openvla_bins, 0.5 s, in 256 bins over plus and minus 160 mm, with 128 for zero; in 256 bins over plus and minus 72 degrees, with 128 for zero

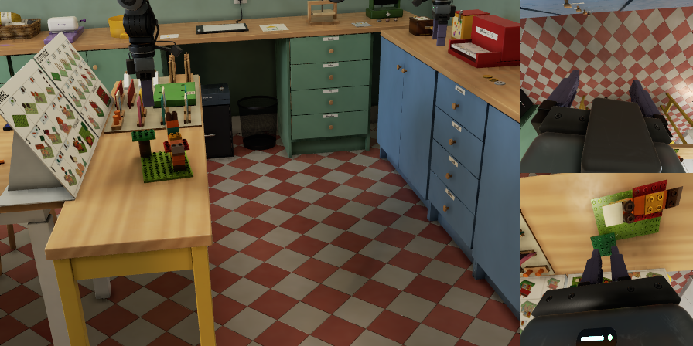R -302 -196 1630, 4 92 39, 21 38 -90, 20. L 634 -476 2134, 4 92 40, -13 40 -91, 94. Base. Camera 1389, -4 -92 -40

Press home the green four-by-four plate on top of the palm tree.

202 87 98 128 128 128 254 128 128 128 128 128 128 255 128 128 128
